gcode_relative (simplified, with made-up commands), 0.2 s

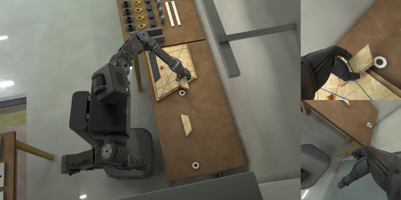R 130 -196 92, -32 0 -95, 95 0 -32, 81, tips 13 -10 103, 18 89 104, 3 90 105, -11 90 102, -24 88 86. L 459 384 89, -15 -2 -99, -98 -15 15, 43, tips 13 -10 105, 20 -66 105, 6 -66 105, -8 -34 48, -18 -34 44. Base. Camera 254 -398 1645, -2 38 -93, 100 -2 -3

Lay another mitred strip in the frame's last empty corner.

T2 G91 G1 X-31.8 Y42.3 Z-0.1 A0.4 B-1.2 C0.0 S28.4
